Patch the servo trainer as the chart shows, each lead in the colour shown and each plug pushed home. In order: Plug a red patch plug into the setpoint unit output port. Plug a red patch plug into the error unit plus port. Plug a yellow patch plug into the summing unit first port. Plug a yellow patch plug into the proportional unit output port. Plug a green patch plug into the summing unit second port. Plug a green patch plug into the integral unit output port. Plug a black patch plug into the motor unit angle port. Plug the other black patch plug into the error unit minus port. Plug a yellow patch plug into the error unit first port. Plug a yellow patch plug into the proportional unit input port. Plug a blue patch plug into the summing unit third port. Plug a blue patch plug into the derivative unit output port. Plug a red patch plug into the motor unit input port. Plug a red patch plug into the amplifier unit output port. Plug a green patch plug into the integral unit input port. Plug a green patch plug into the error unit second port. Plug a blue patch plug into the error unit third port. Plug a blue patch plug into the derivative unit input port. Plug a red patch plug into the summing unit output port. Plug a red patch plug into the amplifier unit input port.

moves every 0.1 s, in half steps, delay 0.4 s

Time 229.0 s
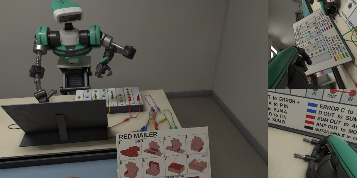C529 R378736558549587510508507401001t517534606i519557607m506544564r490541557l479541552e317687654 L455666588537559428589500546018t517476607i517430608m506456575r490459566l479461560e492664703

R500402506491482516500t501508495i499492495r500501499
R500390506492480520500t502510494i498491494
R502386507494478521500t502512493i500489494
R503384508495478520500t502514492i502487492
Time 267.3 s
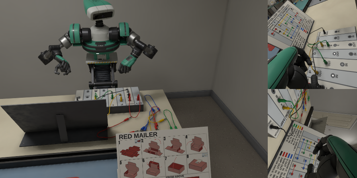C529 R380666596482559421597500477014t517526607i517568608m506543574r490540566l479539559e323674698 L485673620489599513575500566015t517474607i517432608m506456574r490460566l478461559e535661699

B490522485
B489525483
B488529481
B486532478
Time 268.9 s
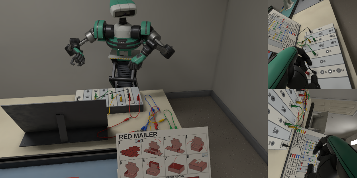C529 R397666639462559428588500453014t517526607i517568608m506543574r490540566l479539559e368674752 L504673635492599515590500544015t517474607i517432608m506456574r490460566l478461559e573661698

B477555463
B477556463
B476556463
B476555463
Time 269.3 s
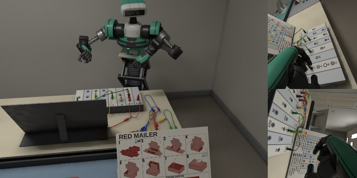C529 R406666652456559432584500445014t517526607i517568608m506543574r490540566l479539559e384674766 L512673638494599516593500536015t517474607i517432608m506456574r490460566l478461559e584661696

B477555463
B478554463
B478553464
B478552465
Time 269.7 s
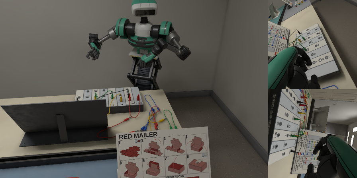C529 R420666669448559438576500435014t517526607i517568608m506543574r490540566l479539559e415674786 L523673643496599517597500524015t517474607i517432608m506456574r490460566l478461559e604661690

B478551466
B479549467
B480547469
B481545470
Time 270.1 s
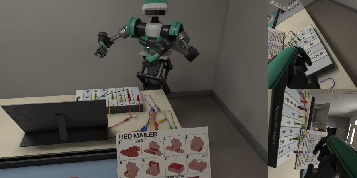C529 R431666681442559443570500428014t517526607i517568608m506543574r490540566l479539559e434674796 L532673645498599517599500514015t517474607i517432608m506456574r490460566l478461559e614661685

B481543471
B482541472
B484538474
B485536476
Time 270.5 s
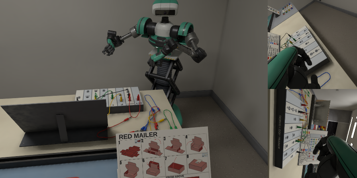C529 R444666692437559449562500422014t517526607i517568608m506543574r490540566l479539559e459674807 L541673646499599517600500505015t517474607i517432608m506456574r490460566l478461559e627661678

B486533479
B487529480
B488526482
B489523484
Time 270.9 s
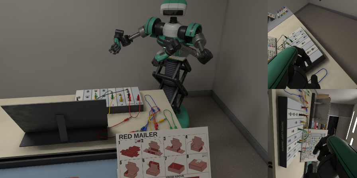C529 R457666701433559455555500417014t517526607i517568608m506543574r490540566l479539559e484674815 L549673646501599517600500496015t517474607i517432608m506456574r490460566l478461559e639661670

B491520487
B493517489
B494513491
B496509494
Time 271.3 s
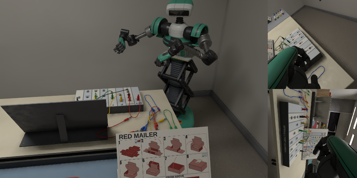C529 R464666705430559458551500414014t517526607i517568608m506543574r490540566l479539559e496674817 L553673646501599517600500491015t517474607i517432608m506456574r490460566l478461559e644661666

B497506496
hold
B500503498
B502508496
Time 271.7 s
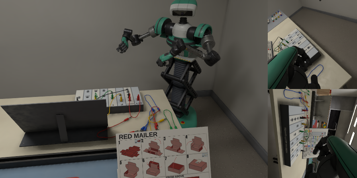C529 R469666708429559461548500412014t517526607i517568608m506543574r490540566l479539559e505674819 L556673646502598517599500488015t517474607i517432608m506456574r490460566l478461559e648661662

B502514491
B502519488
B503525485
B504531481
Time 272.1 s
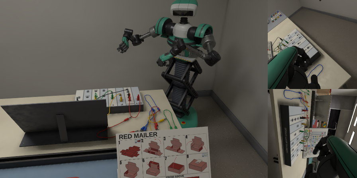C529 R469666709429559461548500412014t517526607i517568608m506543574r490540566l479539559e507674819 L557673646502599517599500487015t517474607i517432608m506456574r490460566l478461559e649661661

B505537477
B506542475
B507546472
B508550469
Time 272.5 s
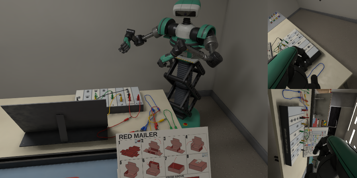C529 R473666707427559464544500410014t517526607i517568608m506543574r490540566l479539559e514674817 L558673642503599517599500483015t517474607i517432608m506456574r490460566l478461559e650661654

B508555466
B508559464
B509562462
B510564460
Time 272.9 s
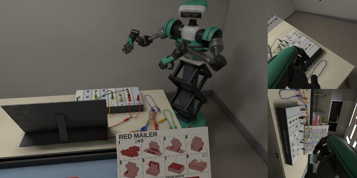C529 R481666704425559471536500407014t517526607i517568608m506543574r490540566l479539559e533674809 L559673631504599516597500475015t517474607i517432608m506456574r490460566l478461559e653661634

B511567459
B511569458
B511571456
B511572455
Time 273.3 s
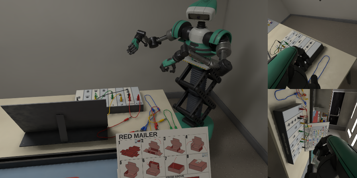C529 R489666700422559478527500404014t517526607i517568608m506543574r490540566l479539559e548674801 L560673620506599516594500465015t517474607i517432608m506456574r490460566l478461559e653661617

B511572455
B511572456
B512572456
B512571456
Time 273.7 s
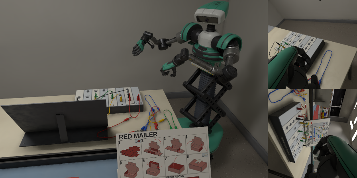C529 R499666693420559488514500401014t517526607i517568608m506543574r490540566l479539559e570674786 L559673604508599515589500454015t517474607i517432608m506456574r490460566l478461559e651661590

R499500499 B511570457
B510568459
B510565460
B509562461
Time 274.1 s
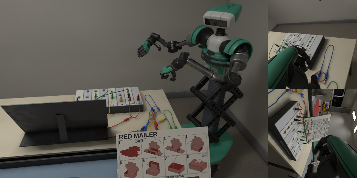C529 R509666685419559499501500400014t517526607i517568608m506543574r490540566l479539559e591674768 L557673589510599514582500442015t517474607i517432608m506456574r490460566l478461559e646661563

B509560463
B508556466
B508552468
B507548471
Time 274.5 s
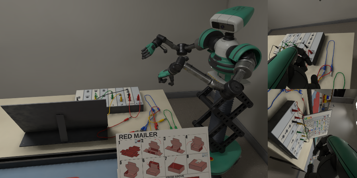C529 R516666676419559509489500401014t517526607i517568608m506543574r490540566l479539559e608674748 L552673575511599513574500433015t517474607i517432608m506456574r490460566l478461559e637661538

B506543474
B505537477
B504532480
B504528483
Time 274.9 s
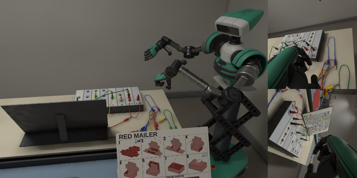C529 R522666668421559517479500402014t517526607i517568608m506543574r490540566l479539559e621674730 L547673564513599512567500426015t517474607i517432608m506456574r490460566l478461559e628661518

B503522486
B502516490
B501510494
hold
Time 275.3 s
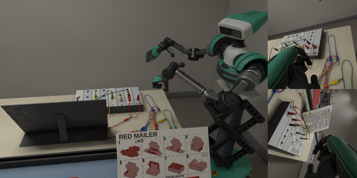C529 R525666662422559522472500404014t517526607i517568608m506543574r490540566l479539559e629674715 L543673557513599511562500421015t517474607i517432608m506456574r490460566l478461559e619661503

hold
hold
L503518503503500497500
L507542501504502493500
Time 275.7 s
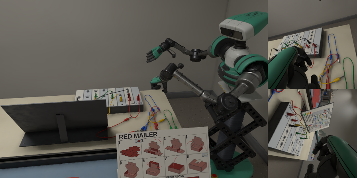C529 R526666660423559524470500405014t517526607i517568608m506543574r490540566l479539559e631674711 L542673554514598511560500420015t517474607i517432608m506456574r490460566l478461559e617661499

L509568503508502488500
L509584505510502487500
L510596507511502486500
L510596507511504486500
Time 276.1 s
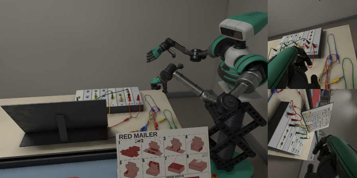C529 R526666661423559524470500405014t517526607i517568608m506543574r490540566l479539559e631674711 L542676555515598511560500420015t517474607i517432608m506456574r490460566l478461559e617662499

L510596504511504486500
L507596501509502484500
L504596501511502483500
L503594503511502486500
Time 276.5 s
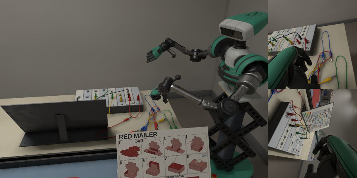C529 R526666661423559524470500405014t517526607i517568608m506543574r490540566l479539559e631674711 L545694557525595518558500419015t517474607i517432608m506456574r490460566l478461559e620669500

L503576503508502488500
L501554501505502491500
L500528500
hold
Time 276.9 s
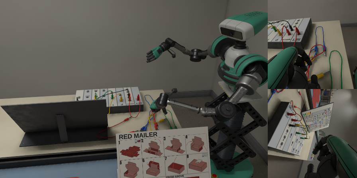C529 R526666661423559524470500405014t517526607i517568608m506543574r490540566l479539559e631674711 L546714557537590525556500417015t517474607i517432608m506456574r490460566l478461559e621676505

hold
L501498499500500500500
L500500500
L502508504499498499500
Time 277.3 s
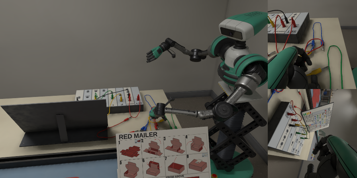C529 R526666661423559524470500405014t517526607i517568608m506543574r490540566l479539559e631674711 L547724558542587528556500417015t517474607i517432608m506456574r490460566l478461559e620679510

L502518510494496497500
L503528514493494496500
L503534517491492495500
L503532511
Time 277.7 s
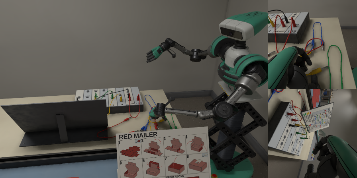C529 R526666661423559524470500405014t517526607i517568608m506543574r490540566l479539559e631674711 L547725558542587528556499417015t517474607i517432608m506456574r490460566l478461559e620679510

L500524506497498497500
L500520503e497498503
L501516501
L501512499
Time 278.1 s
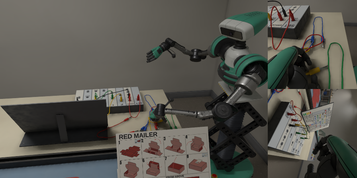C529 R526666661423559524470500405014t517526607i517568608m506543574r490540566l479539559e631674711 L548730561544586525559494420015t517474607i517432608m506456574r490460566l478461559e620680511

L500510500
hold
L501508499r500500501l501500501
hold
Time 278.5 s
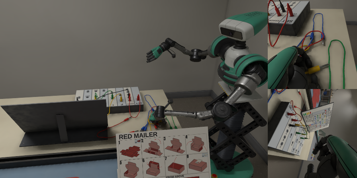C529 R526666661423559524470500405014t517526607i517568608m506543574r490540566l479539559e631674711 L548734561544586525559493420015t517474607i517432608m506456574r490460565l478461559e619681513

Lr500500502
hold
hold
hold
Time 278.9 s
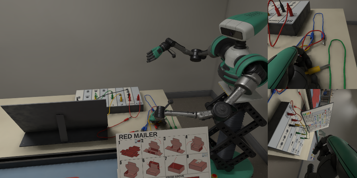C529 R526666661423559524470500405014t517526607i517568608m506543574r490540566l479539559e631674711 L547735561543587525559493420015t517474607i517432608m506456574r490460565l479461559e619681513

Rt500498500i499502500 Lt500498500i500502500
L501504499t500495499i500505500r500500501
Ri500502500
Li500505500
Lt500498500i500505500
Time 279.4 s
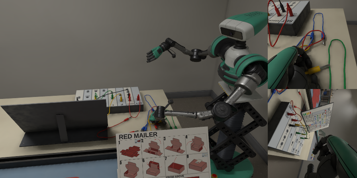C529 R526666661423559524470500405014t517526607i517568608m506543574r490540566l479539559e631674711 L547735561543587524559493420015t517474607i517432608m506456574r490460566l479461560e619681513

Li500505500
Lt500498500i500505500
Lt500497500i500505500
Lt500499500i500501499
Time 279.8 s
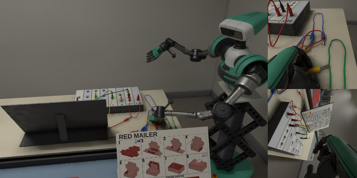C529 R526666661423559524470500405018t517524607i517570608m506543574r490540566l479539559e631674711 L547735561543587524559493420008t517469606i518437608m506456574r490460566l479461560e619681513

Lt501494497i501507496m500500499r500499499l500500499
L501500499t502487493i503513492m500500497r500500497l500500497
L501492499501500499500t503482490i504517489
L501474499503500506500m500500497r500500497l501500497
